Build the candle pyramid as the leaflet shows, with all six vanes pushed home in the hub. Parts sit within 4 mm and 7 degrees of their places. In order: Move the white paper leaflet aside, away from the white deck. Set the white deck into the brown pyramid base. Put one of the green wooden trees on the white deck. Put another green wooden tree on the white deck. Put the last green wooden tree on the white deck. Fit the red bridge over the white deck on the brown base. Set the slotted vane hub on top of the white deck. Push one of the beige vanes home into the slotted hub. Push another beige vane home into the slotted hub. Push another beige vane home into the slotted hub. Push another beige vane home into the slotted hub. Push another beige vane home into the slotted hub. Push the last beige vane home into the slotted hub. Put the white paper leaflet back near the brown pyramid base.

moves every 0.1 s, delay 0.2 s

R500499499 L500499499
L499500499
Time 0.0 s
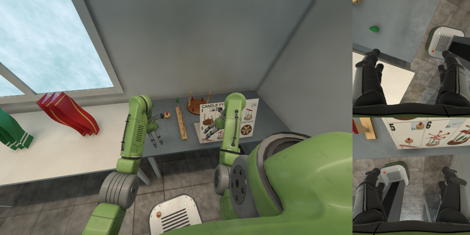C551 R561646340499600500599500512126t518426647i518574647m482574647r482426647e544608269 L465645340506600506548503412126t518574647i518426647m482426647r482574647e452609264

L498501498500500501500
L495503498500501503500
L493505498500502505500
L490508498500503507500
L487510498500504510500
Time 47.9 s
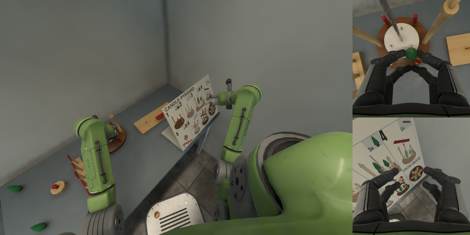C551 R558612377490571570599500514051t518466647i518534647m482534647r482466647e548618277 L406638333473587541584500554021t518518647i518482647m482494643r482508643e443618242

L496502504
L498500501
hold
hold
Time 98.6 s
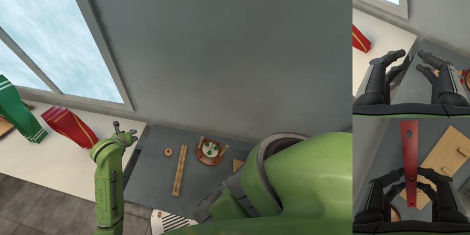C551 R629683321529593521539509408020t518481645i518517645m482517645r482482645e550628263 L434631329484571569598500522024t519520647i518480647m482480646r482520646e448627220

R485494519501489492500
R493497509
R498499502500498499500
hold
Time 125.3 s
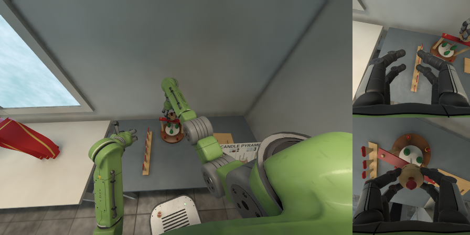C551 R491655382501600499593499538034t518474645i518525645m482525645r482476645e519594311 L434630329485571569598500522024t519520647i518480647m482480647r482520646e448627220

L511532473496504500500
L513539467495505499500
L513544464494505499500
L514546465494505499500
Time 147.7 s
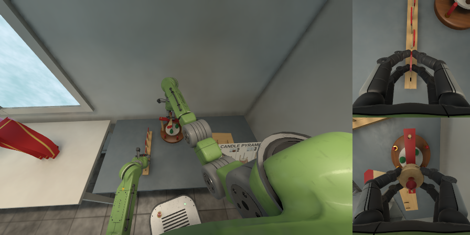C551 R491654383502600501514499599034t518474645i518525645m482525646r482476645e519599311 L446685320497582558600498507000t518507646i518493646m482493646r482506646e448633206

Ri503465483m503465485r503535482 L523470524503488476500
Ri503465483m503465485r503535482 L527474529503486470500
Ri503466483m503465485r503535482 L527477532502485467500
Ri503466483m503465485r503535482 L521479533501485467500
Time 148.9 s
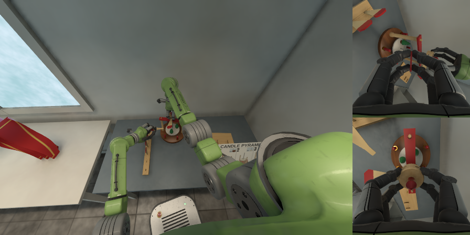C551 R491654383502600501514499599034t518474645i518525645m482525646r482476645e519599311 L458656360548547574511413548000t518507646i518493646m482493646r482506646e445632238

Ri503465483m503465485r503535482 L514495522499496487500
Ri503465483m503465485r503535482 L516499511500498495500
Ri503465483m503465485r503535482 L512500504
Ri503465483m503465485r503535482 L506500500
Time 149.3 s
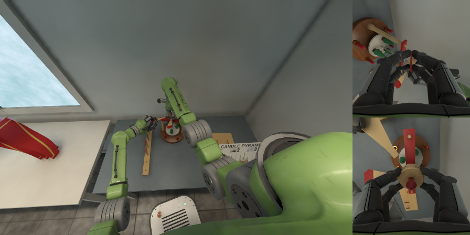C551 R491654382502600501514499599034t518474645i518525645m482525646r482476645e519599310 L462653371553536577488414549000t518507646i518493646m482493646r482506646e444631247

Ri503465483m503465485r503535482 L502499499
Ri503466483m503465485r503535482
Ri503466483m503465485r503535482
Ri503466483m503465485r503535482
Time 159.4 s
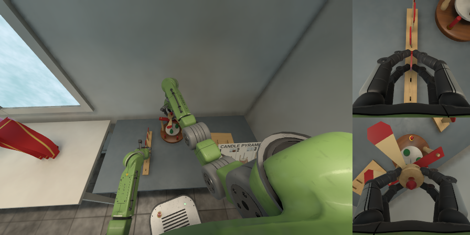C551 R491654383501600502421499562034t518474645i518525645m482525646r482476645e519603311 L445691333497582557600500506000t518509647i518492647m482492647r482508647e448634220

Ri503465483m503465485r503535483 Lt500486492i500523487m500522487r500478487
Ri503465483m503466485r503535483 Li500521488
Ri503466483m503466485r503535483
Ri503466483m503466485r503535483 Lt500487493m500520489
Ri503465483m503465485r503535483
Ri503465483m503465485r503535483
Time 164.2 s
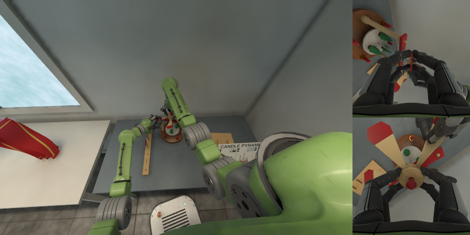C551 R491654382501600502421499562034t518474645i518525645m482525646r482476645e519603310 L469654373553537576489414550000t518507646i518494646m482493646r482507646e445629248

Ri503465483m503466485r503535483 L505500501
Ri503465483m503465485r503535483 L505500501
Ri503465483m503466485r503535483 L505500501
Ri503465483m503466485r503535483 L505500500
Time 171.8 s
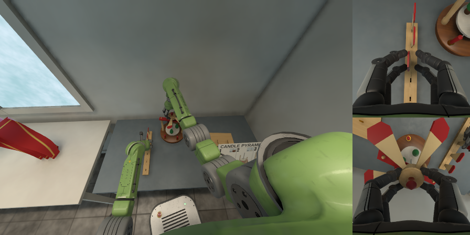C551 R491654382499600501407500463034t518474645i518525645m482525646r482476645e520606311 L444691347497582557600500506016t519516647i518484646m482484646r482516646e448634234

Ri503465483m503466486r503535483
Ri503465483m503466486r503535483
Ri503465483m503466486r503535483
Ri503465483m503466486r503535483 Lt500499500i500501500m500501500r500499500
Ri503465483m503466486r503535483 L500499499500501501500t500497499i500503499m500503499r500497499
Ri503465483m503466486r503535483 Lt500499500i500501500m500500501r500500501
Ri503465483m503466486r503535483 Lt500495500i500504500m500504500r500496500
Ri503465483m503466486r503535483 Li500504501
Ri503465483m503466486r503535483 Lt500495500m500505500r500495500
Ri503465483m503466486r503535483 Lt500495500i500505500m500505500r500495500
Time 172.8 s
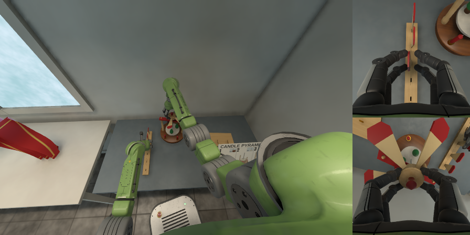C551 R491654382499600501407500463034t518474645i518525645m482525646r482476645e520606311 L444691347496582557600501505010t519512647i518486646m482486647r482514647e448634234

Ri503465483m503466486r503535483 Lt500495500i500506500m500505500r500495500
Ri503465483m503466486r503535483 Lt500495500i500506500m500505500r500495500
Ri503465483m503466486r503535483 Lt500500499i500501500m500505500r500495500
Ri503465483m503466486r503535483 Lt500495497i500508496m500507497r500493497
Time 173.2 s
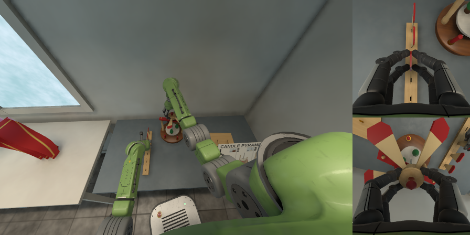C551 R491654382499600501407500463034t518474645i518525645m482525646r482476645e520606311 L444691347497582557600501505000t519507647i518491647m482491647r482509647e448634234

Ri503465483m503466486r503535483 Lt500489494i500516491m500514492r500486492
Ri503465483m503466486r503535483 Lt500484492i500522488m500521488r500479488
Ri503465483m503466486r503535483 Lr500480489
Ri503465483m503466486r503535483 L501492499
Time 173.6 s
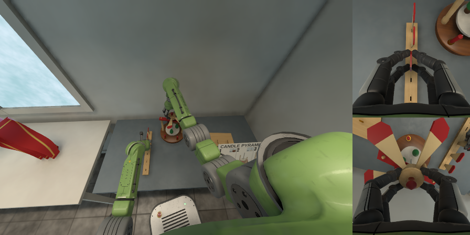C551 R491654382499600501407500463034t518474645i518525645m482525646r482476645e520606311 L444691347497582557600501505000t519507646i518492647m482493647r482507647e448634234

Ri503465483m503466486r503535483 L501482499
Ri503465483m503466486r503535483 L505472500501497495500
Ri503465483m503466486r503535483 L511467500503493489500
Ri503465483m503466486r503535483 L519467501504489480500
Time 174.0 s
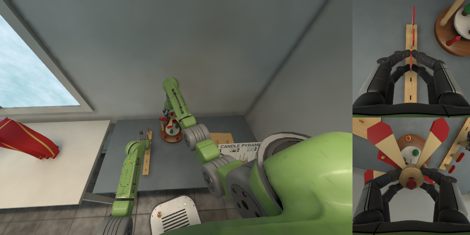C551 R491654382499600501407500463034t518474645i518525645m482525646r482476645e520606311 L444687347497582558600500505000t519506646i518493646m482493646r482507646e448633233

Ri503465483m503466486r503535483 L526471501505486473500
Ri503465483m503466486r503535483 L527475502505484469500
Ri503465483m503466486r503535483 L525479503504484468500e500501495
Ri503465483m503466486r503535483 L519481506503485468500e499502499
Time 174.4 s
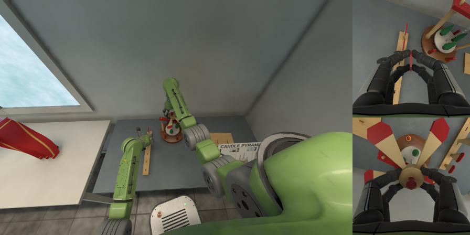C551 R491654382499600501407500463034t518474645i518525645m482525646r482476645e520606311 L452674348509578562595474519000t519506646i518493646m482493646r482507646e448631232

Ri503465483m503466486r503535483 L513481510502486467500e499501503
Ri503465483m503466486r503535483 L506481515501487466500e498499509
Ri503465483m503466486r503535483 L500482517499488466500e497499514
Ri503465483m503466486r503535483 L494481521498489467500e495499519
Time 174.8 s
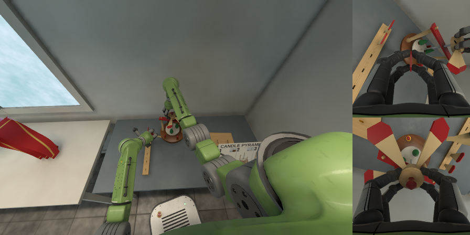C551 R491653383499600501407500463034t518474645i518525645m482525646r482476645e520606311 L461665351528566569567435536000t519506646i518493646m482493646r482507646e448631230

Ri503465483m503466486r503535483 L489481524497489466500e493498524
Ri503465483m503466486r503535483 L493483527496491467500e492498527
Ri503465483m503466486r503535483 L502486528496493470500
Ri503465483m503466486r503535483 L511491524498495479500
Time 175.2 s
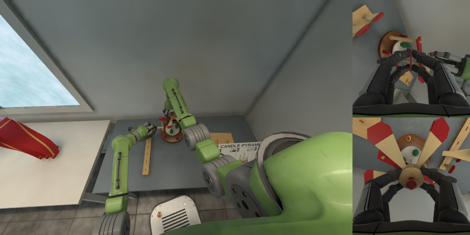C551 R491654383499600502407500463034t518474645i518525645m482525646r482476645e520606311 L459657360544550574521414546000t519506646i518493646m482493646r482507646e446630238

Ri503465483m503466486r503535483 L516496516499498490500
R501499498i503465483m503466486r503535483 L515499507500499496500
Ri503465483m503466486r503535483 L510499503
Ri503465483m503466486r503535483 L505500500500500500500
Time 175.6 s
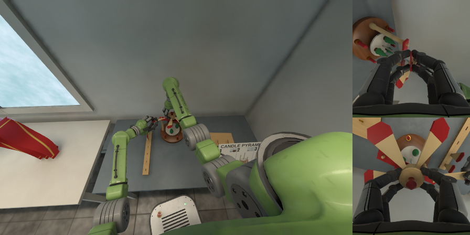C551 R491653382499600501407500463034t518474645i518525645m482525646r482476645e520606311 L463653370553538576490414550000t519506646i518493646m482493646r482507646e444629246

Ri503465483m503466486r503535483
R500499499i503465483m503466486r503535483
Ri503465483m503466486r503535483
Ri503465483m503466486r503535483
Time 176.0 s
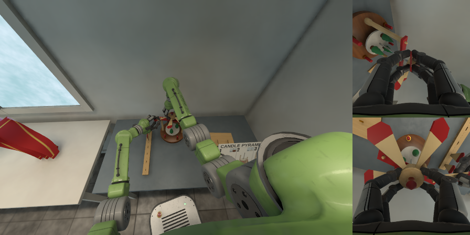C551 R491653382499600501407500463034t518474645i518525645m482525646r482476645e520606311 L465653371553538576489414550000t519506646i518493646m482493646r482507646e444629247

Ri503465483m503466486r503535483
Ri503465483m503466486r503535483
Ri503465483m503466486r503535483
Ri503465483m503466486r503535483
Ri503465483m503466486r503535483 L501499499
Ri503465483m503466486r503535483 L503499501
Ri503465483m503466486r503535483 L504499502
Ri503465483m503466486r503535483 L504500501
Ri503465483m503466486r503535483 L504500501
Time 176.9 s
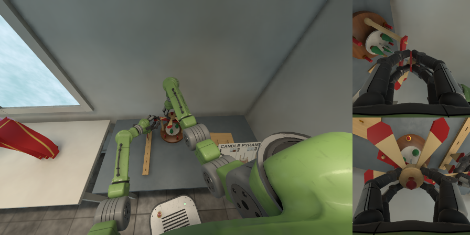C551 R491653382499600501407500463034t518474645i518525645m482525646r482476645e520606311 L466653372553537576489414550000t519506646i518493646m482493646r482507646e445629247

Ri503465483m503466486r503535483 L504500500
Ri503465483m503466486r503535483 L504499500
Ri503465483m503466486r503535483 L504499500
Ri503465483m503466486r503535483 L504499501
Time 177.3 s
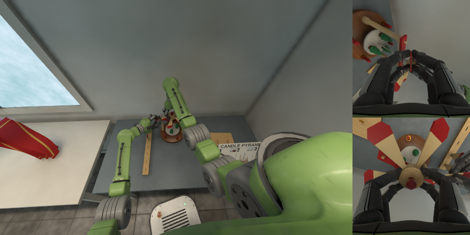C551 R491653382499600501407500463034t518474645i518525645m482525646r482476645e520606311 L467653372553538576489414550000t519506646i518493646m482493646r482507646e445629248

R499499498500500500500i503465483m503466486r503535483 L505500501
Ri503465483m503466486r503535483 L507500501
R500499499i503466483m503466486r503535483 L500499499
Ri503466484m503466486r503536483 L499499498
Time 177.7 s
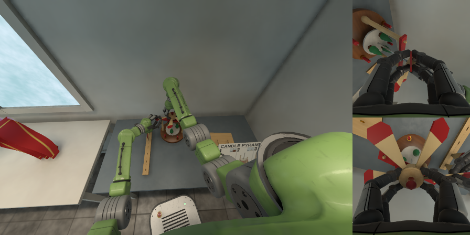C551 R492653383500600502407500463034t518474645i518524645m482525646r482476646e520606311 L468653373553538576489414550000t519506646i518493646m482493646r482507646e445629248

Ri503466484m503466486r503535483
Ri503466484m503466486r503535483
Ri503466484m503466486r503535483
R500499498i503466484m503466486r503535483
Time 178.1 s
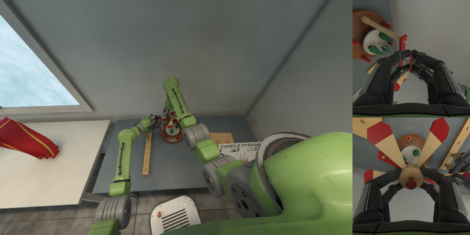C551 R492653383499600501407500463034t518474646i518524645m482525646r482476646e520606311 L468653373553538576489414550000t519506646i518493646m482493646r482507646e445629248

Ri503466484m503466486r503535483 L499499498
Ri503466484m503467486r503535483 L496499497
Ri503466484m503467486r503535483 L494499496
Ri503466484m503467486r503535483 L495498497
Ri503466484m503467486r503535483 L496498498
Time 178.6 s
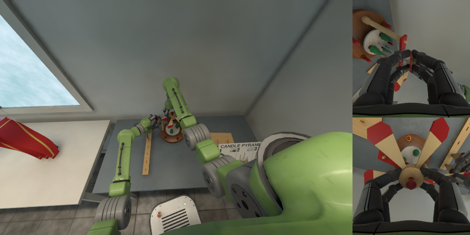C551 R492653382499600501407500463034t518474645i518524645m482525646r482476646e520606311 L467653372553538576489414550000t519506646i518493646m482493646r482507646e445629248

Ri503466484m503467486r503535483 L498499498
Ri503466484m503467486r503535483
Ri503466484m503467486r503535483
Ri503466484m503467486r503535483
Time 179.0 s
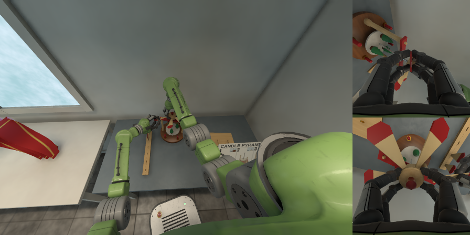C551 R492653382499600501407500463034t518474645i518524645m482525646r482476646e520606311 L465653372553538576489414550000t519506646i518493646m482493646r482507646e444629247

Ri503466484m503467486r503535483
Ri503466484m503467486r503535483
Ri503466484m503467486r503535483
Ri503466484m503467486r503535483
Ri503466484m503467486r503535483 L501499500
Ri503466484m503467486r503535483 L502499501
Ri503466484m503467486r503535483 L504499502
Ri503466484m503467486r503535483 L504499501
Ri503466484m503467486r503535483 L504499501
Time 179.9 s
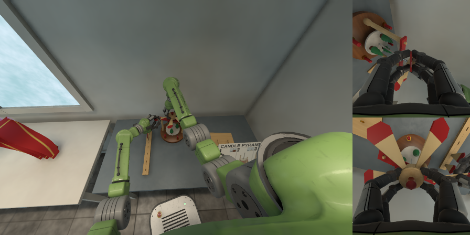C551 R492653382499600501407500463034t518474645i518524645m482525646r482476646e520606311 L466653372553538576489414550000t519506646i518493646m482493646r482507646e444629248

Ri503466484m503467486r503535483 L504500500
Ri503466484m503467486r503535483 L504500500
Ri503466484m503467486r503535483 L504500500
Ri503467484m503467486r503535483 L504499500
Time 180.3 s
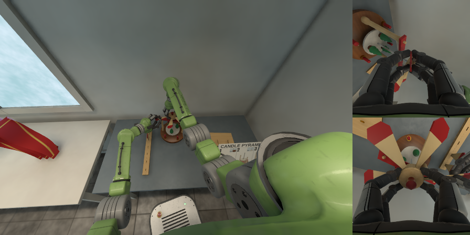C551 R492653382499600501407500463034t518474645i518524645m482525646r482476646e520606311 L468653373553538576489414550000t519506646i518493646m482493646r482507646e445629249

Ri503467484m503467487r503535483 L505500501
Ri503466484m503467487r503535483 L506500501
R500499499i503466484m503467487r503535483 L500499498
Ri503466484m503467487r503535483
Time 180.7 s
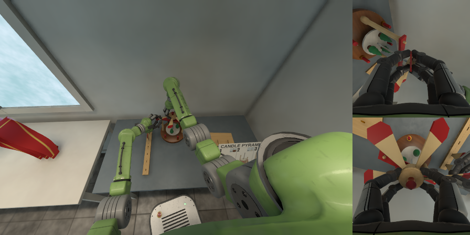C551 R492653383500600502407500463034t518474646i518524645m482525646r482475646e520606311 L468653374553538576489414550000t519506646i518493646m482493646r482507646e445629249

Ri503466484m503466486r503535483
Ri503466484m503466486r503535483
R500499498i503466484m503466486r503535483
Ri503466484m503466486r503535483
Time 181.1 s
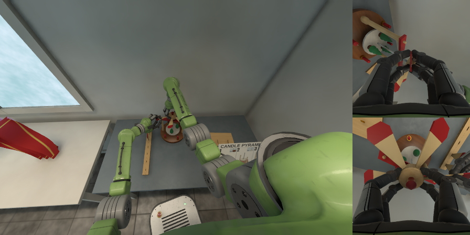C551 R492653383499600501407500463034t518474645i518524645m482525646r482476646e520606311 L468653373553538576489414550000t519506646i518493646m482493646r482507646e445629249

Ri503466484m503467486r503535483
Ri503466484m503467486r503535483 L497499498
Ri503466484m503467486r503535483 L494499497
Ri503466484m503467486r503535483 L494499496
Ri503466484m503467486r503534483 L496499497
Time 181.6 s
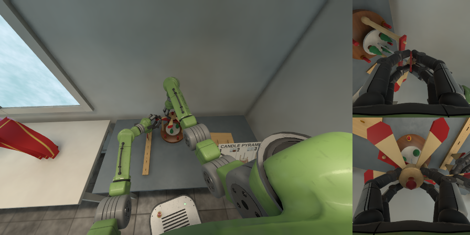C551 R492653383499600501407500463034t518474645i518524645m482525646r482476646e520606311 L467653373553538576489414550000t519506646i518493646m482493646r482507646e445629249

Ri503466484m503467486r503534483
Ri503467484m503467486r503534483
Ri503467484m503467486r503534483 L500499499
Ri503467484m503467486r503534483
Ri503466484m503467486r503535483
Ri503466484m503467486r503535483
Ri503466484m503467486r503535483
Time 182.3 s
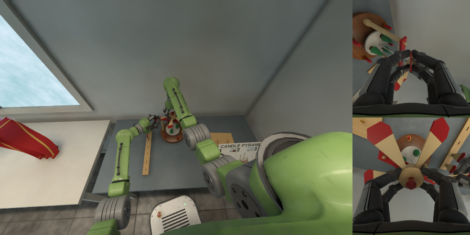C551 R492653383499600501407500463034t518474645i518524645m482525646r482476646e520606311 L466653372553538576489414550000t519506646i518493646m482493646r482507646e444629248

Ri503466484m503467486r503534483
Ri503467484m503467486r503534483 L501499499
Ri503467484m503467486r503534483 L503499498
Ri503467484m503467486r503534483 L504499498
Ri503466484m503467486r503535483 L505499499
Ri503466484m503467486r503535483 L505499500
Ri503466484m503467486r503535483 L504500500
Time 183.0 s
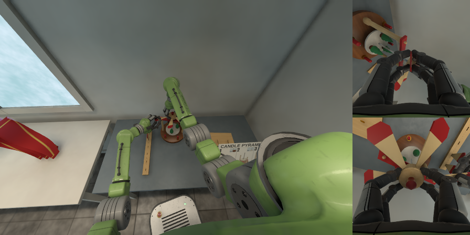C551 R492653383499600501407500463034t518474645i518524645m482525646r482476646e520606311 L467653372553538576489414550000t519506646i518493646m482493646r482507646e445629248

Ri503466484m503467486r503534483 L504500500
Ri503467484m503467486r503534483 L504499500
Ri503467484m503467486r503535483 L504499500
Ri503467484m503467486r503535483 L504500501t500487493m500520489r500481490
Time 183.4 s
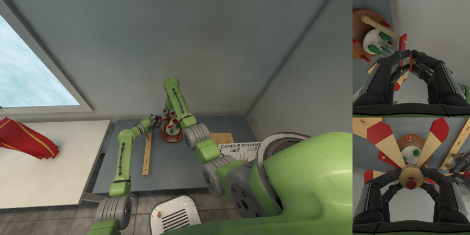C551 R492653383499600501407500463034t518474646i518524645m482525646r482476646e520606311 L468653373553538576489414550000t519506646i518493646m482493646r482507646e445629248

Ri503466484m503467486r503535483 L506500501
R500499499i503466484m503467486r503535483 L500499498
Ri503466484m503467487r503535483
Ri503466484m503467486r503535483
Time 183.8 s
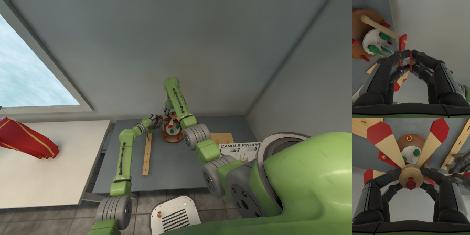C551 R493653383500600502407500463034t518474646i518524645m482525646r482475646e521606311 L469653373553538576489414550000t519506646i518493646m482493646r482507646e445629248

Ri503466484m503467486r503535483
Ri503466484m503467486r503535483
R500499498i503466484m503467486r503535483 L500499499
Ri503466484m503467486r503535483 L499499499
Ri503466484m503467486r503535483 L496499498
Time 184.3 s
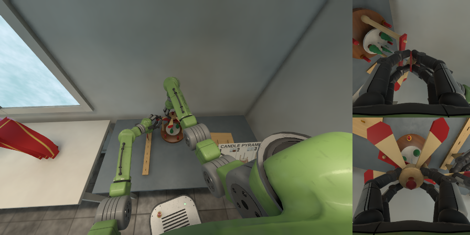C551 R492653383499600501407500463034t518474645i518524645m482525646r482476646e520606311 L469653373553538576489414550000t519506646i518493646m482493646r482507646e445629248

Ri503466484m503467486r503535483 L494498497
Ri503466484m503467486r503535483 L495498496
Ri503467484m503467487r503535483 L497499497
Ri503467484m503467487r503535483
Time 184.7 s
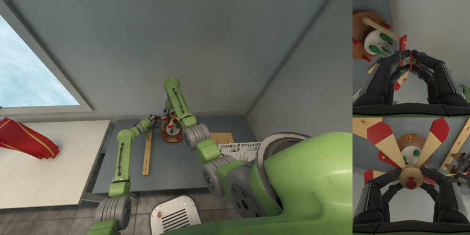C551 R492653383499600501407500463034t518474645i518524645m482525646r482476646e520606311 L467653372553538576489414550000t519506646i518493646m482493646r482507646e445629248

Ri503467484m503467487r503535483
Ri503466484m503467486r503535483 L500499499
Ri503466484m503467486r503535483
Ri503466484m503467486r503535483
Ri503467484m503467486r503534483
Ri503467484m503467486r503534483
Ri503467484m503467486r503534483
Ri503466484m503467486r503535483
Ri503466484m503467486r503535483 L501500501
Ri503466484m503467486r503535483 L503500502
Ri503467484m503467486r503535483 L504500502
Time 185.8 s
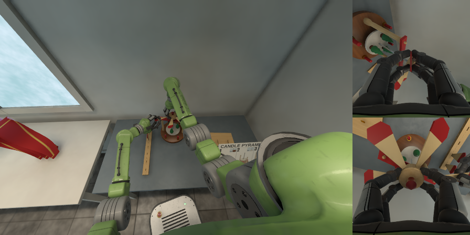C551 R492653383499600501407500463034t518474645i518524645m482525646r482476646e520606311 L466653372553538576489414550000t519506646i518493646m482493646r482507646e445629247

Ri503467484m503467486r503534483 L504500501
Ri503467484m503467486r503534483 L504499500
Ri503467484m503467486r503535483 L503499500
Ri503466484m503467486r503535483 L503499500
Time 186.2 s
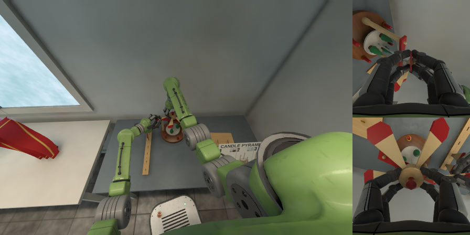C551 R492653383499600501407500463034t518474645i518524645m482525646r482476646e520606311 L468653373553538576489414550000t519506646i518493646m482493646r482507646e445628248

Ri503466484m503467486r503535483 L503500500
Ri503467484m503467486r503535483 L504500500
Ri503467484m503467487r503535483 L506500501
Ri503467484m503467487r503535483 L507500501
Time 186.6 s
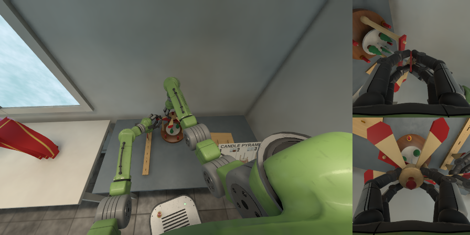C551 R492653383499600501407500463034t518474646i518524645m482525646r482476646e520606311 L469653373553538576489414550000t519506646i518493646m482493646r482507646e445628249

R500499499i503466484m503467487r503535483 L500499498
Ri503467484m503467487r503535483 L499499498
Ri503466484m503467486r503535483
Ri503466484m503466486r503535483
